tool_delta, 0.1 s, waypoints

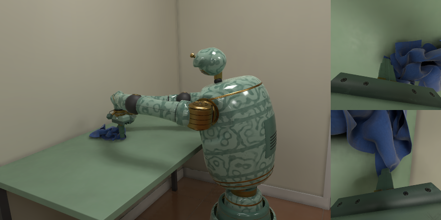R -312 527 1745, -56 81 19, -77 -59 24, 0. L -267 525 1563, 1 100 0, -69 0 72, 0. Base. Camera 548, -1 24 97, 100 5 0

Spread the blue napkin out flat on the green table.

R499497504500499501500 L499500505500500500501 B500501500
